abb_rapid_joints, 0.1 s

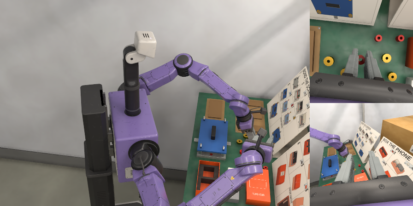R joints 117 94 99 105 124 70 -63, 475 -344 379, 61 76 -21, 79 -60 12, 34. L joints 112 16 68 82 79 68 22, 609 -12 73, 38 -18 -91, -43 -90 0, 18. Torso joints 566. Base. Camera -98 -1337 1325, 14 79 -59, 98 -18 0
T_ROB_R: MoveAbsJ [116.7,93.8,98.9,104.7,123.6,69.8,-62.8], vmax, fine, tool0;
T_ROB_R: g_MoveTo 34.4;
T_ROB_L: MoveAbsJ [112.1,15.6,67.7,82.1,78.5,68.1,22.2], vmax, fine, tool0;
T_ROB_L: g_MoveTo 17.9;
Set_torso [566.2];
Set_base [0.0,0.0,0.0];

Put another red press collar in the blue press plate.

T_ROB_R: MoveAbsJ [114.6,88.3,96.1,105.9,116.4,69.9,-58.4], vmax, fine, tool0;
T_ROB_L: MoveAbsJ [118.2,20.5,68.1,89.3,78.6,72.6,26.0], vmax, fine, tool0;
T_ROB_L: g_MoveTo 0.3;
